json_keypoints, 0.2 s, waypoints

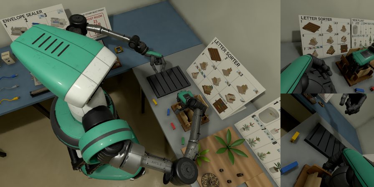R 516 -84 74, 10 7 -99, 13 99 8, 0, tips 16 39 124, 24 52 125, 6 53 125, -10 43 56, -22 42 51. L 470 115 194, -11 -70 -70, -99 16 -1, 19, tips 15 -30 124, 24 -64 125, 6 -64 126, -10 -41 66, -21 -39 59. Base. Camera 87 -406 1058, 21 44 -87, 89 -46 -2
{"right": {"points": [504.4, -92.3, 193.5, 514.9, -94.0, 73.6, 517.5, -74.2, 75.2], "thumb": [15.8, 39.0, 123.8], "index": [24.2, 52.1, 125.5], "middle": [6.3, 53.1, 124.8], "ring": [-10.4, 42.9, 56.1], "little": [-22.1, 41.8, 51.0]}, "left": {"points": [483.4, 199.6, 278.4, 451.2, 118.5, 193.8, 489.7, 112.3, 194.0], "thumb": [14.8, -29.7, 124.3], "index": [23.5, -63.7, 125.5], "middle": [6.2, -63.7, 125.7], "ring": [-10.1, -40.8, 66.2], "little": [-21.1, -39.4, 59.3]}, "base": [0.0, 0.0, 0.000]}

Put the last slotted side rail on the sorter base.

{"right": {"points": [506.2, -92.9, 192.4, 516.4, -94.7, 72.5, 519.0, -75.0, 74.0], "thumb": [18.4, 59.1, 115.8], "index": [20.8, 40.4, 120.5], "middle": [5.1, 44.6, 120.1], "ring": [-10.7, 42.4, 55.7], "little": [-21.7, 41.8, 50.9]}, "left": {"points": [484.8, 199.4, 277.7, 452.6, 118.3, 193.1, 490.8, 112.2, 193.3], "thumb": [15.0, -29.7, 124.3], "index": [23.5, -63.4, 125.5], "ring": [-10.2, -40.8, 66.3], "little": [-20.7, -39.4, 59.3]}, "base": [0.1, 0.0, 0.000]}
